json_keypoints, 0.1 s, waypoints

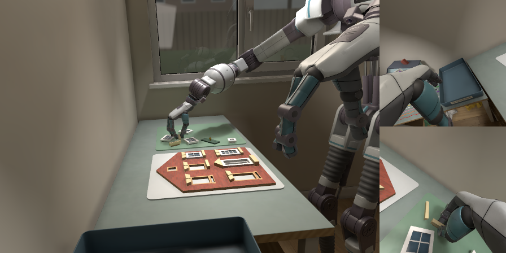R 669 -425 38, 0 -1 -100, 98 -18 0, 6, tips 21 45 153, 30 71 154, 6 72 154. L 674 483 292, 1 0 -100, -100 0 -1, 119, tips 21 13 152, 30 -130 154, 6 -130 154. Base. Camera 977 780 418, -28 -92 -26, -95 30 -5
{"right": {"points": [668.9, -423.9, 157.8, 656.3, -422.2, 37.8, 681.6, -426.9, 37.9], "thumb": [21.3, 45.5, 153.2], "index": [29.6, 71.2, 154.4], "middle": [5.7, 72.0, 154.0]}, "left": {"points": [672.1, 482.8, 412.2, 604.3, 483.1, 291.2, 743.3, 483.2, 293.2], "thumb": [21.4, 13.5, 151.9], "index": [30.0, -129.6, 153.6], "middle": [5.8, -130.1, 154.5]}, "base": [0.0, 0.0, 0.000]}

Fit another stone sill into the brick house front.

{"right": {"points": [668.4, -418.5, 173.1, 659.3, -416.4, 53.0, 678.9, -420.0, 53.2], "thumb": [22.8, 63.1, 147.3], "index": [29.1, 60.1, 150.6], "middle": [6.0, 67.4, 151.9]}, "left": {"points": [673.7, 483.7, 412.8, 604.3, 483.7, 292.7, 743.3, 483.8, 292.8]}, "base": [0.0, 0.4, 0.000]}
